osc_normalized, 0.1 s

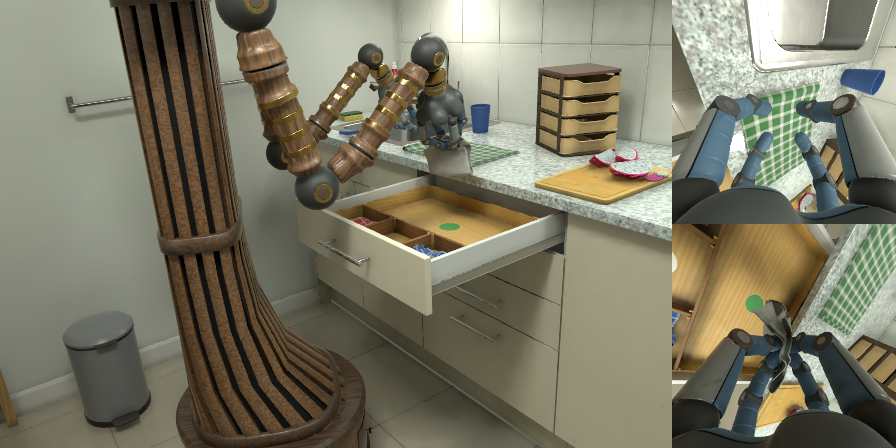R 573 -36 1032, 27 39 -88, 93 14 35, 8, tips 0 -15 176, 11 2 174, 1 12 175, -11 -4 174. L 589 407 1013, 52 24 -82, 23 89 40, 55, tips 0 37 179, 37 0 179, 0 -38 179, -38 0 179. Base. Camera 108 -1552 1413, 9 93 -35, 99 -12 -8

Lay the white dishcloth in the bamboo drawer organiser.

[-0.013, 0.000, -0.003, -0.003, 0.000, 0.020, 1.00, 0.000, 0.000, 0.000, 0.000, 0.000, 0.000, 0.000, 0.000, 0.000, 0.000, 0.000, 0.000, 0.000, 0.000, 0.000, 0.000, 0.000, 0.000, 0.44, 0.000, 0.000, 0.000, 0.000, 0.000, 0.000, 0.000, 0.000, 0.000, 0.000, 0.000, 0.000, 0.000, 0.000, 0.000]
